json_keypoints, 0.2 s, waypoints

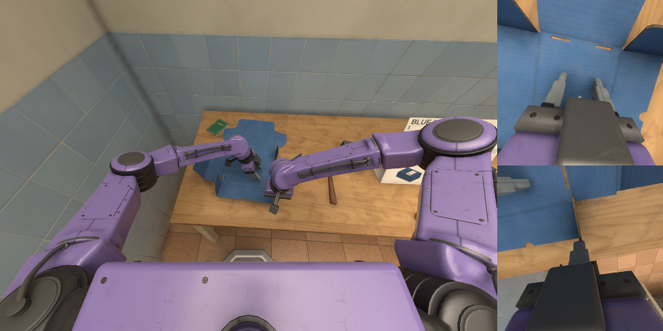R 360 -104 67, -1 0 -100, -13 -99 0, 0. L 512 -44 19, -5 -42 -91, -99 13 0, 50. Base. Head 0 57. Camera 115 2 700, 54 0 -84, 0 -100 0
{"right": {"points": [361.1, -104.6, 187.1, 361.5, -94.5, 67.1, 358.8, -114.3, 67.1]}, "left": {"points": [518.7, 6.1, 128.1, 477.5, -39.7, 19.3, 547.4, -49.0, 19.6]}, "base": [0.0, 0.0, 0.000], "head": [-0.001, 1.001]}

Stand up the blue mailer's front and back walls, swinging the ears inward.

{"right": {"points": [386.5, -109.5, 201.0, 387.6, -98.5, 81.1, 385.0, -118.3, 80.9]}, "left": {"points": [518.2, 3.5, 117.9, 476.6, -41.8, 9.0, 546.5, -51.0, 9.0]}, "base": [0.1, 0.0, 0.001], "head": [0.006, 0.997]}
